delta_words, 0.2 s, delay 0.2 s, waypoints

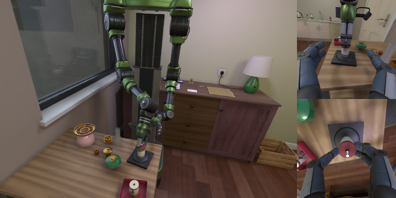R -4 569 628, -2 100 2, 35 -1 94, 35, tips 0 -26 145, 12 26 146, -12 26 146. L 38 545 751, -32 0 -95, -95 0 32, 105, tips 0 62 146, 12 -61 147, -12 -61 147. Base. Camera 1420, 2 41 91, 100 -6 0

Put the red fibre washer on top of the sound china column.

R right 0 open 5t500497500i500503500m500503500 L left 1 tipaway 0 open 1t500500500i500500500m500500500 B500500500
